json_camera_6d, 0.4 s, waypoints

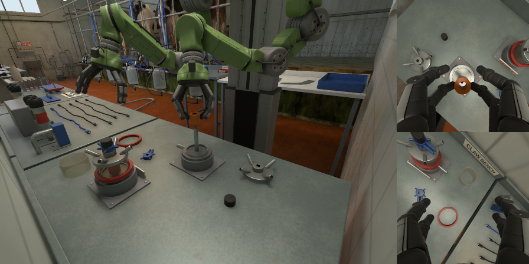R -335 -129 642, -24 96 14, -97 -24 -6, 122, tips 18 -69 147, 18 69 147, -18 69 147, -18 -69 147. L -12 -50 556, 3 100 5, -100 3 2, 50, tips 19 33 147, 18 -33 147, -18 -21 146, -18 21 145. Base. Camera 383, -4 -90 -44
{"right": {"position": [-0.335, -0.129, 0.642], "rotation": [0.022, 0.155, -0.988, -0.969, -0.238, -0.059], "gripper": 0.122, "thumb": [0.018, -0.069, 0.147], "index": [0.018, 0.069, 0.147], "middle": [-0.018, 0.069, 0.147], "ring": [-0.018, -0.069, 0.147]}, "left": {"position": [-0.012, -0.050, 0.556], "rotation": [-0.022, 0.049, -0.999, -0.999, 0.033, 0.023], "gripper": 0.050, "thumb": [0.019, 0.033, 0.147], "index": [0.018, -0.033, 0.147], "middle": [-0.018, -0.021, 0.146], "ring": [-0.018, 0.021, 0.145]}, "base": [0.000, 0.000, 0.000]}

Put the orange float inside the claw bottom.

{"right": {"position": [-0.335, -0.129, 0.642], "rotation": [0.022, 0.155, -0.988, -0.969, -0.238, -0.059], "gripper": 0.122, "thumb": [0.018, -0.070, 0.147], "index": [0.018, 0.069, 0.146], "middle": [-0.018, 0.069, 0.146], "ring": [-0.018, -0.069, 0.146]}, "left": {"position": [-0.011, -0.048, 0.560], "rotation": [-0.025, 0.028, -0.999, -0.999, 0.038, 0.026], "gripper": 0.050, "thumb": [0.019, 0.033, 0.147], "index": [0.018, -0.033, 0.147], "middle": [-0.018, -0.005, 0.140], "ring": [-0.018, 0.005, 0.140]}, "base": [0.000, 0.000, 0.000]}
